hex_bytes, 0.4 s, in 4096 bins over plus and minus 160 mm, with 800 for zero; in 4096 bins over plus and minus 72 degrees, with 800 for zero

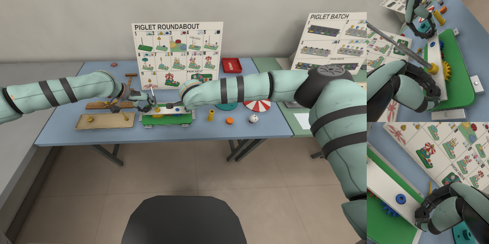R 17 462 378, 0 100 0, 1 0 100, 20, tips 13 23 104, 20 56 105, 5 56 105. L -173 462 370, 0 100 0, -87 0 -50, 20, tips 12 -23 104, 20 -55 106, 5 -57 105. Base. Head 1 46. Camera 518, 0 84 54, 100 0 0

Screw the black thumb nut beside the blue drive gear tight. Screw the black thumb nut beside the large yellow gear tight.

7F47EB8078107FC398ACA7F67B380E80183280A7FD84080E8107FD8077F67FD395AC58048588028067BF8068007BD807800800800800800
